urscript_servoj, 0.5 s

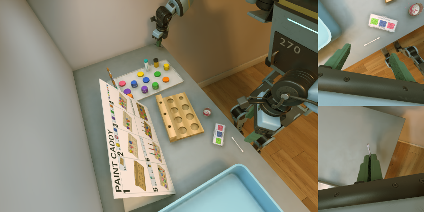R joints 126 83 -120 87 -104 63 73, 448 -639 51, 13 -24 -96, -88 -47 0, 3. L joints 133 39 -107 116 95 -72 -149, 460 138 170, 9 -9 -99, -69 -72 0, 86. Torso joints 411. Base. Camera 818 270 683, -19 -56 -80, -90 43 -8
servoj([2.1905, 1.4426, -2.0962, 1.5247, -1.8134, 1.1076, 1.2663]) # right
rq_move(248) # right
servoj([2.3194, 0.6812, -1.8761, 2.0241, 1.6559, -1.2534, -2.5949]) # left
rq_move(56) # left
set_torso([0.411])
set_base([0.000, 0.000, 0.0000])

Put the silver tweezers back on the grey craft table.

servoj([2.0883, 1.3935, -2.1188, 1.4193, -1.7818, 0.9806, 1.2371]) # right
rq_move(254) # right
servoj([2.3193, 0.6799, -1.8759, 2.0225, 1.6566, -1.2538, -2.5953]) # left
set_base([0.000, 0.000, -0.0001])
